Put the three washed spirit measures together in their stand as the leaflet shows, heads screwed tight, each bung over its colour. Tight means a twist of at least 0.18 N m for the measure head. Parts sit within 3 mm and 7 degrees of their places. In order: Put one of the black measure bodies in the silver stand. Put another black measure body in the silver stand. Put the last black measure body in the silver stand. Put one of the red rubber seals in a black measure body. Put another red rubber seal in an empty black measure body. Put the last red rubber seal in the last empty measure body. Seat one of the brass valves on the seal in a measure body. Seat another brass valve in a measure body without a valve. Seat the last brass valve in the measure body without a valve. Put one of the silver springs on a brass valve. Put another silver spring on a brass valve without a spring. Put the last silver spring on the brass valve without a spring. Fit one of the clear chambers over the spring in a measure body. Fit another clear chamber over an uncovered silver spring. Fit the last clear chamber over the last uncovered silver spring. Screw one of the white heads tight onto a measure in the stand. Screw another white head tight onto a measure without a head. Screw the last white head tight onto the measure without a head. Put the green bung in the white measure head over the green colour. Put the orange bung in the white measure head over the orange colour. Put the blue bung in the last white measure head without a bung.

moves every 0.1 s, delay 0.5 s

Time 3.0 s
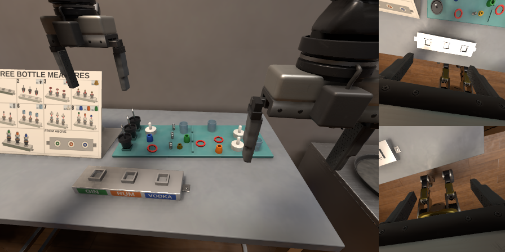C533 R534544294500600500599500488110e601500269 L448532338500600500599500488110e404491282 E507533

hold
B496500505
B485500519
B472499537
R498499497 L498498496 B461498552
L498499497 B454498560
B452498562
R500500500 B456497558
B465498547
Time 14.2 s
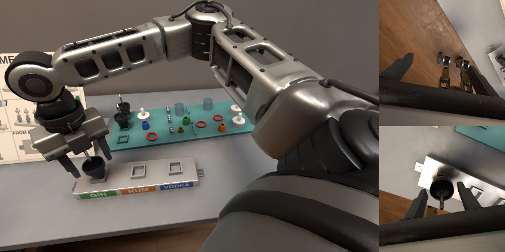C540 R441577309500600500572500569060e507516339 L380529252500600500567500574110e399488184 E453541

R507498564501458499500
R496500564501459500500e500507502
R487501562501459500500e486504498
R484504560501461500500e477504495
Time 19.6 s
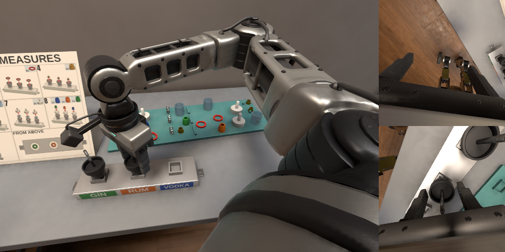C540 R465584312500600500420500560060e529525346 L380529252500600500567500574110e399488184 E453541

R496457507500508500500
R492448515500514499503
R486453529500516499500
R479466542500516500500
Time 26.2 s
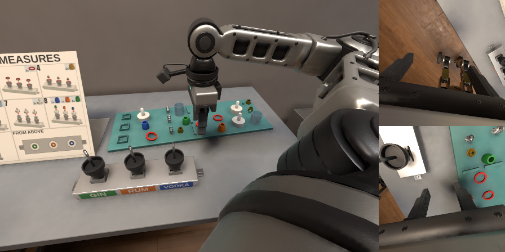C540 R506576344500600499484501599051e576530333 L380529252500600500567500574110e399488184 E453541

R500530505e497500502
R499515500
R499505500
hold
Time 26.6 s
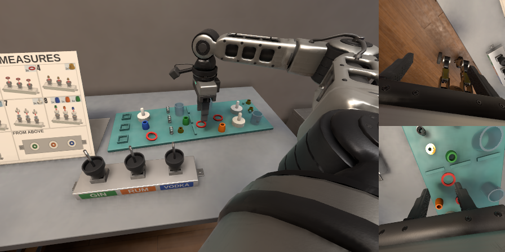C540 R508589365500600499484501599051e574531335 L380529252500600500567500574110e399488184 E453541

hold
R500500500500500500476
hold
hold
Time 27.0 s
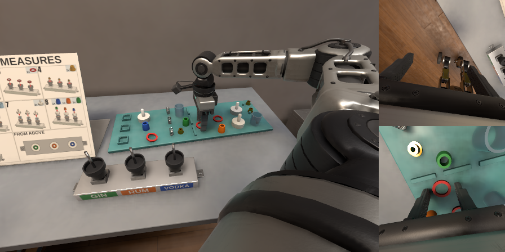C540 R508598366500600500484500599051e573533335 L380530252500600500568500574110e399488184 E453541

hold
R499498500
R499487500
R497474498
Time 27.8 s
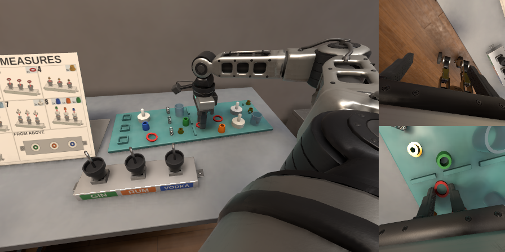C540 R508596366500600500484500599027e573532335 L380530252500600500567500574110e399488184 E453541

R454481462e464485515
R453484460e460486514
R453485460e456484511
R454485460
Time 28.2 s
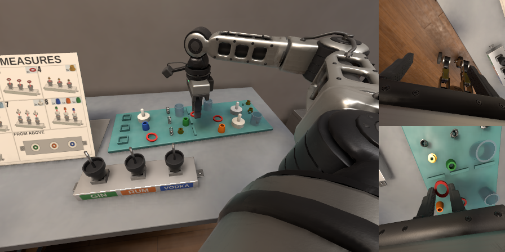C540 R499579358500600500484500599027e568529338 L380530252500600500567500574110e399488184 E453541

R454484461
R453485461
R453485461
R454486461e447483491
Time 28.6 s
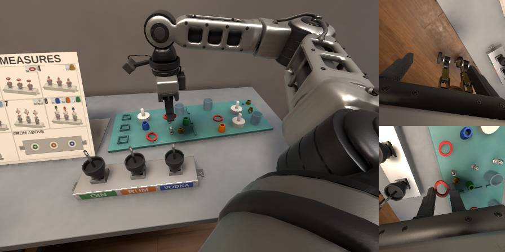C540 R478570341500600500484500599027e550521344 L380529252500600500567500574110e399488184 E453541

R457488463
R463495468
R475513480
R488530491
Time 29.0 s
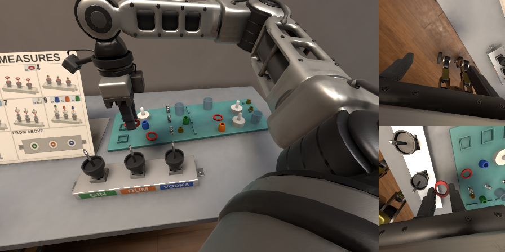C540 R458563323501600500484500599027e526515344 L380529252500600500567500574110e399488184 E453541

R497534497
R500528499e499510502
R500516500
hold
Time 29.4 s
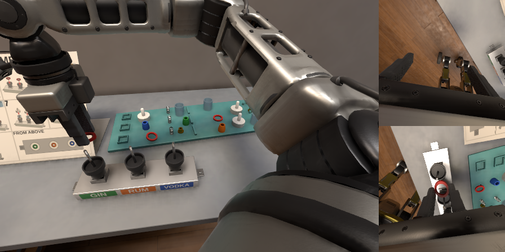C540 R442563310501600500484500599027e508512339 L380529252500600500567500574110e399488184 E453541

hold
hold
R501502501
R502505501
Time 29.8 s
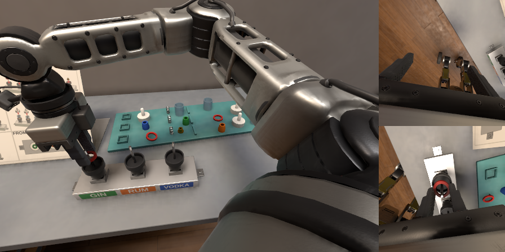C540 R441574309500600500484500599031e506517339 L380529252500600500567500574110e399488184 E453541

R501509501500500500504
R500510500
R500508500
R500504500500500500511
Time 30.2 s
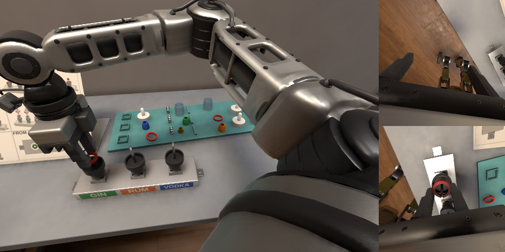C540 R441575309500600500484500599034e507517340 L380529252500600500567500574110e399488184 E453541

hold
hold
R500500500
hold
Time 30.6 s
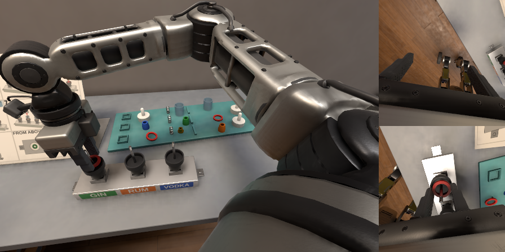C540 R442579309500600500484500599046e507519340 L380529252500600500567500574110e399488184 E453541

hold
R500487500
R502473502500500500504
R510461508
R519456515
R532469525e538488507
R543488534e550498510
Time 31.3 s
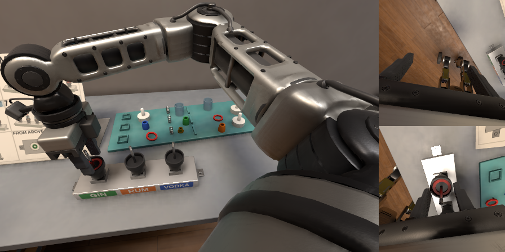C540 R442577309500600500484500599046e507518340 L380529252500600500567500574110e399488184 E453541

R548504538
R548513538
R548517537
R548517538
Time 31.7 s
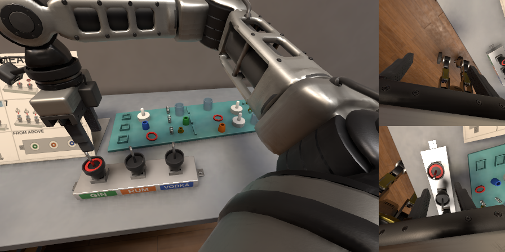C540 R450561316500600500484500599050e517512342 L380529252500600500567500574110e399488184 E453541

R548517538
R548517538
R547517538
R547516538
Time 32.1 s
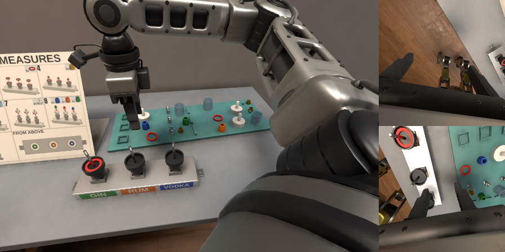C540 R474566335500600500484500599050e542518345 L380529252500600500567500574110e399488184 E453541

R548516538
R548517538
R547518537
R545520535
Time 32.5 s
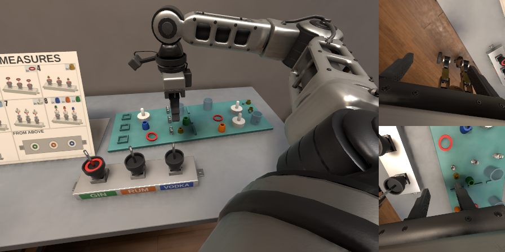C540 R495573352500600499484501599050e563526340 L380529252500600500567500574110e399488184 E453541

R536529528
R524538520
R512535510
R503525503
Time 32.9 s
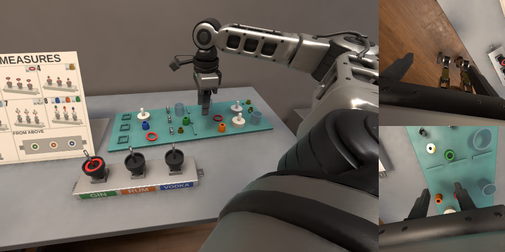C540 R513580366500600499484501599050e577531332 L380529252500600500567500574110e399488184 E453541

R499513500
hold
hold
hold
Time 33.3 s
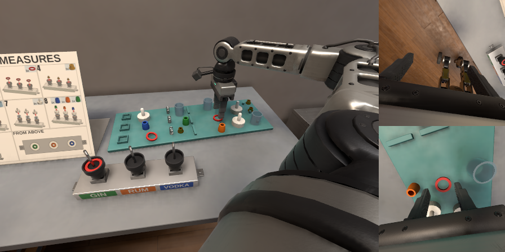C540 R525594375500600499484501599050e580533330 L380529252500600500567500574110e399488184 E453541

hold
R500500500500500500477
hold
hold
hold
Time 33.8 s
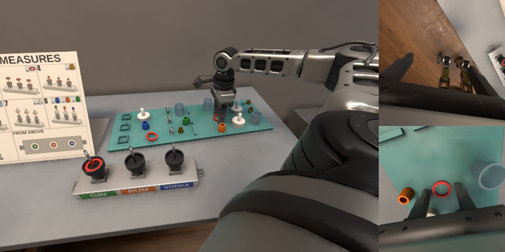C540 R525598375500600500484500599050e580533330 L380529252500600500567500574110e399488184 E453541

R500498500
R500487500
R497474498
R489462489
R481456479
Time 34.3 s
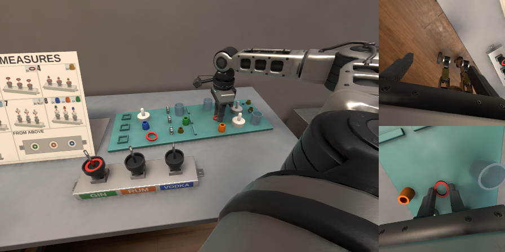C540 R525598375500600500484500599028e580533330 L380529252500600500567500574110e399488184 E453541

R471463468
R462475461
R458482457
R457484456
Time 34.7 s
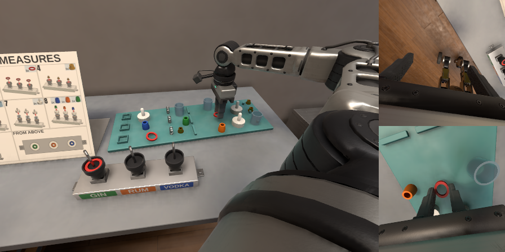C540 R524590374500600500484500599028e580532330 L380529252500600500567500574110e399488184 E453541

R458485455
R458485455e466489517
R457485455e462486517
R457485456e454483515
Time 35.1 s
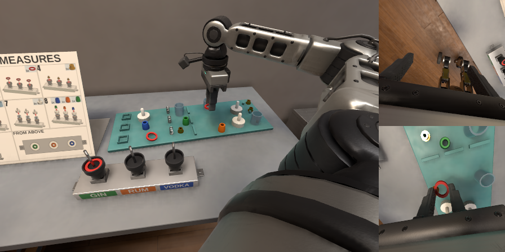C540 R510575360500600500484500599028e575530334 L380529252500600500567500574110e399488184 E453541

R457485456
R458485456
R462488459
R467495465
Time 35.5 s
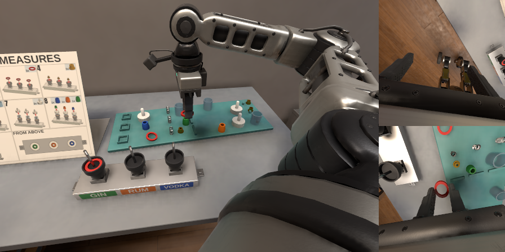C540 R489567338500600500484500599028e560526341 L380529252500600500567500574110e399488184 E453541

R478513477
R489531488
R497535497e498513502
R499528500e500509501
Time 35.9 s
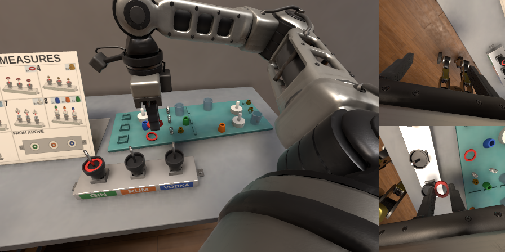C540 R471561318501600500484500599028e537519345 L380529252500600500567500574110e399488184 E453541

R500515500
R500505500
hold
hold
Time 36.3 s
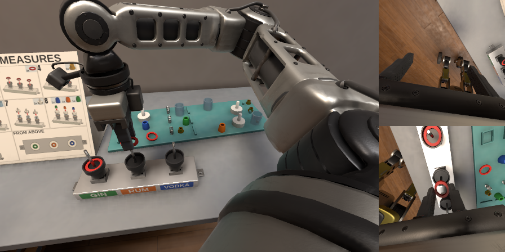C540 R465569312501600500484500599028e528522345 L380529252500600500567500574110e399488184 E453541

R501502501
R501505501
R501508500500500500504
R500509500
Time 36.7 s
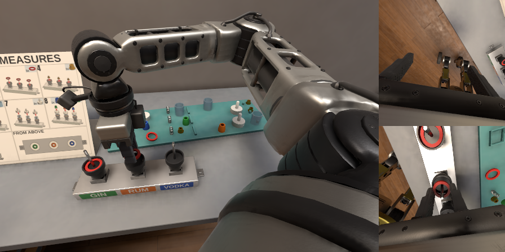C540 R465575312500600500484500599033e528523346 L380529252500600500567500574110e399488184 E453541

R500507501
R500505500500500500511
hold
hold
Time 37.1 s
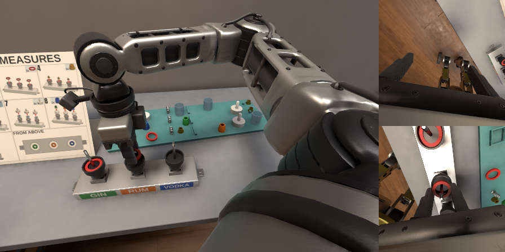C540 R465577312500600500484500599035e529524346 L380529252500600500567500574110e399488184 E453541

hold
R500486501
R500470503500501501504
R501459511500504503500
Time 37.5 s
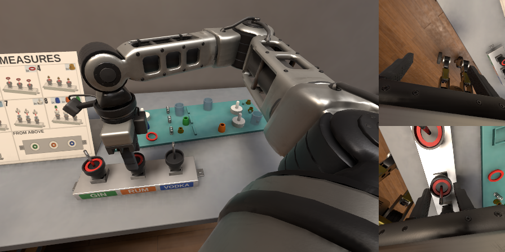C540 R465579312500600500484500599046e529525346 L380529252500600500567500574110e399488184 E453541

R502458523500507506500
R503476541499508507500
R504501555499509508500e535509499
R504523558500509508500e534514498
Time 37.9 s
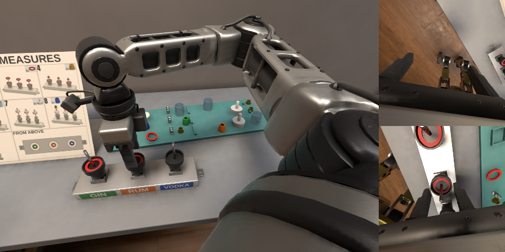C540 R465571313499600500485500599050e529523346 L380529252500600500567500574110e399488184 E453541

R503537553501509508500
R502550540501509508500
R501557528501508508500
R501549514501505505500
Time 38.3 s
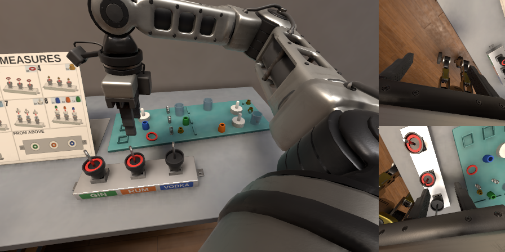C540 R466563329489599499496500600050e541522345 L380529252500600500567500574110e399488184 E453541

R500535504501503502500
R499519500501501501500
hold
hold
